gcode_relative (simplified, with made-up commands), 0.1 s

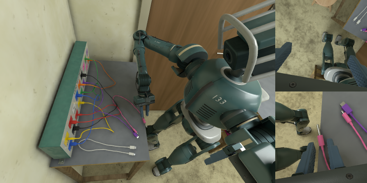R 289 -108 63, 0 48 -88, 100 1 0, 24. L 340 280 445, 0 0 -100, 0 -100 0, 110. Base. Camera 560 215 740, -33 -56 -76, -93 34 15

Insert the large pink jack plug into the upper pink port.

T1 G91 G1 X-1.1 Y0.6 Z-2.6
